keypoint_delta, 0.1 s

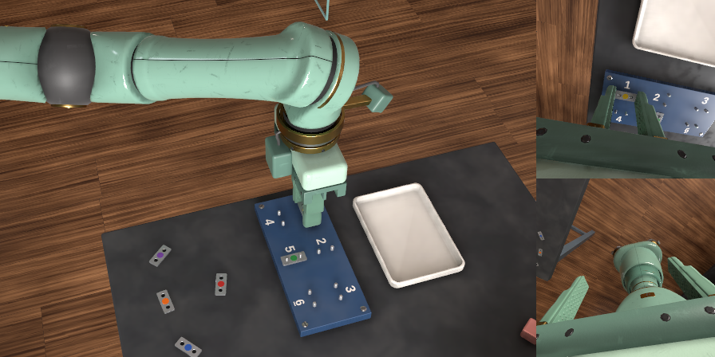R -281 419 142, 0 100 0, -48 0 -88, 110. L 40 666 527, 1 100 -1, 28 -1 -96, 28. Camera 695, -1 76 65, 100 1 0

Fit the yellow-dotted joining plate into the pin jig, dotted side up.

R501500500 L500504500498499506501499496
